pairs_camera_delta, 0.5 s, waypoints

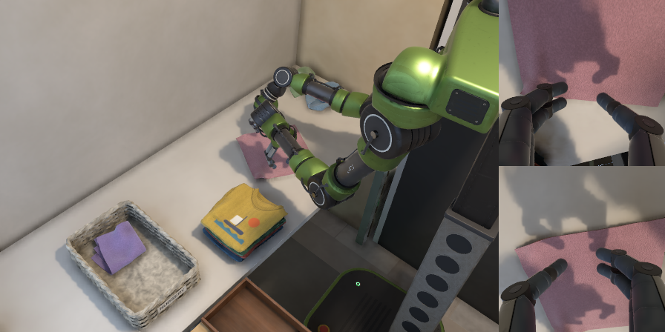R 60 -144 1791, 0 70 72, 98 -15 15, 38, tips 0 -28 146, 12 27 147, -12 27 147. L 112 -16 1666, -4 71 71, 96 -17 22, 38, tips 0 28 146, 12 -27 147, -12 -27 147. Base. Camera 2050, 1 -70 -72

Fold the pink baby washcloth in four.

R: position x=+14 y=+15 z=+19 rotation rx=-0.1 ry=-2.6 rz=-3.7 grip=+1 thumb thumb_x=+0 thumb_y=+0 thumb_z=+0 index index_x=+0 index_y=-1 index_z=+0 middle middle_x=+0 middle_y=-1 middle_z=+0 | L: position x=+16 y=+11 z=+23 rotation rx=+0.8 ry=-0.1 rz=-2.0 grip=+1 thumb thumb_x=+0 thumb_y=+0 thumb_z=+0 index index_x=+0 index_y=+0 index_z=+0 middle middle_x=+0 middle_y=+0 middle_z=+0 | base forward=+0 left=+0 turn_left=+0.0
